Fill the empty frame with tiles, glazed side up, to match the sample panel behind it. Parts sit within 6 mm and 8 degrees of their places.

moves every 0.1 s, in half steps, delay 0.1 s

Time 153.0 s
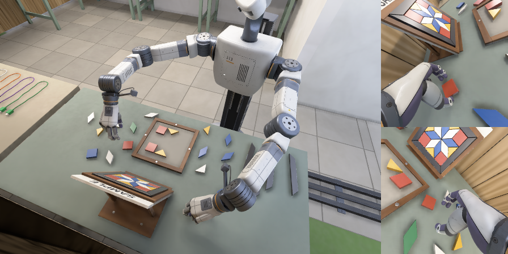C551 R420678388500600500493500400053t515513624i524581625m506581625r490540566l479539560e438644491 L513686304500600500600500509053t515488624i524419625m507419626r490460566l478461560e589639365

hold
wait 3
L499506499499496499500
L499510499499492499500
L500516500500492500500
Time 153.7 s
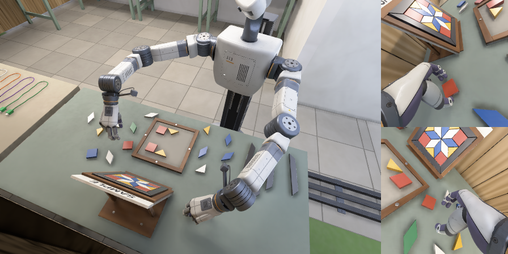C551 R420678388500600500493500400053t515513624i524581625m506581625r490540566l479539560e438644491 L513687303500600500599500511053t515488624i524419625m507419626r490460566l478461560e589639365

L500520500
L500518500
L500512500
hold
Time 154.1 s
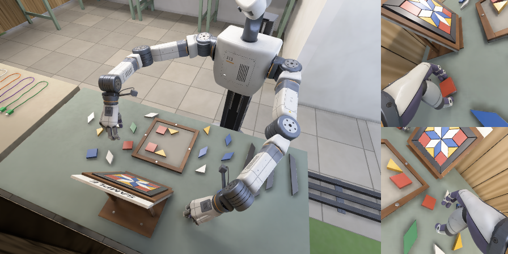C551 R420678388500600500493500400053t515513624i524581625m506581625r490540566l479539560e438644491 L513690303500600500599500514053t515488624i524419625m507419626r490460566l478461560e590641365

hold
R503500497 Lt500494500i500505500m500505500
R507502493500498500500
R515502486500494500500 Lt500494500i500505500m500505500
R521504478500490500500 Lt500496500i500505500m500505500
